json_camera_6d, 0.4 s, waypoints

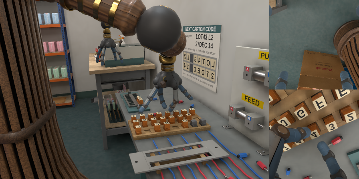R 159 83 978, 5 96 29, -45 -24 86, 27, tips 0 -23 179, 144 0 160, 0 23 179, -143 0 160. L -201 -227 1610, 5 95 29, 93 7 -37, 195, tips 0 110 179, 110 0 179, 0 -110 179, -110 0 179. Base. Camera 1271, -5 -95 -30
{"right": {"position": [0.159, 0.083, 0.978], "rotation": [-0.892, 0.174, -0.418, -0.450, -0.239, 0.861], "gripper": 0.027, "thumb": [0.000, -0.023, 0.179], "index": [0.144, 0.000, 0.160], "middle": [0.000, 0.023, 0.179], "ring": [-0.143, 0.000, 0.160]}, "left": {"position": [-0.201, -0.227, 1.610], "rotation": [0.369, -0.291, 0.883, 0.928, 0.068, -0.366], "gripper": 0.195, "thumb": [0.000, 0.110, 0.179], "index": [0.110, 0.000, 0.179], "middle": [0.000, -0.110, 0.179], "ring": [-0.110, 0.000, 0.179]}, "base": [0.000, 0.000, 0.000]}

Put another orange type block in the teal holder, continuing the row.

{"right": {"position": [0.161, 0.102, 0.984], "rotation": [-0.893, 0.174, -0.415, -0.448, -0.239, 0.862], "gripper": 0.027, "thumb": [0.000, -0.022, 0.179], "index": [0.146, 0.000, 0.158], "middle": [0.000, 0.023, 0.179], "ring": [-0.147, 0.000, 0.156]}, "left": {"position": [-0.201, -0.227, 1.609], "rotation": [0.370, -0.292, 0.882, 0.928, 0.068, -0.366], "gripper": 0.195, "thumb": [0.000, 0.110, 0.179], "index": [0.110, 0.000, 0.179], "middle": [0.000, -0.110, 0.179], "ring": [-0.110, 0.000, 0.179]}, "base": [0.000, 0.000, 0.000]}
